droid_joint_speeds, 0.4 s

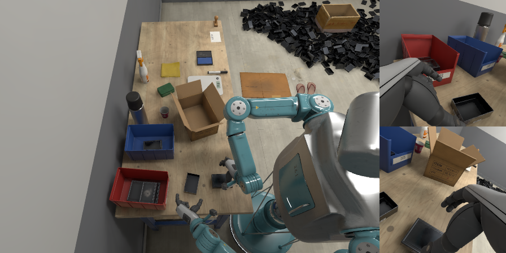R joints 95 7 -116 111 -101 105 21, 373 -105 99, 27 0 -96, 0 -100 0, 84, tips 15 -3 124, 21 96 126, 4 96 125. L joints 46 25 -53 81 -108 39 -149, 537 0 94, -18 -74 -65, -97 25 -2, 62, tips 16 6 124, 15 -100 125, 6 -43 74. Torso joints 406. Camera 535 253 1103, -1 -53 -85, -100 3 -1

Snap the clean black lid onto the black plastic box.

[-0.17, -0.07, -0.13, -0.12, -0.14, -0.09, 0.03, 0.21, 0.000, 0.019, 0.003, 0.000, -0.009, 0.000, 0.000, -0.005, 0.000, 0.00, 0.00, 0.00, 0.00, 0.00, 0.00, 0.00, 0.35, 0.000, 0.000, 0.000, 0.000, 0.000, 0.000, 0.000, 0.000, 0.000, 0.000]
